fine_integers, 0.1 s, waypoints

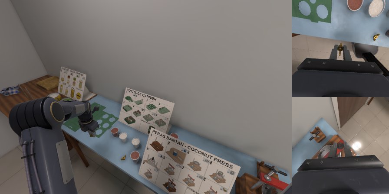R 244 -662 262, 19 -40 -90, -90 -43 0, 21. L 514 388 156, 0 0 -100, -35 -94 0, 17. Base. Camera 60 8 802, 80 8 -59, 10 -100 0
24436,-66209,26233,24028,-15148,5611,2144,51426,38813,15586,-30893,5571,-5,1694,0,0,0

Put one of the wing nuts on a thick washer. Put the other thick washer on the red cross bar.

24433,-66172,26000,24083,-15213,5438,1474,51460,38821,15540,-30893,5571,-8,778,-20,38,10
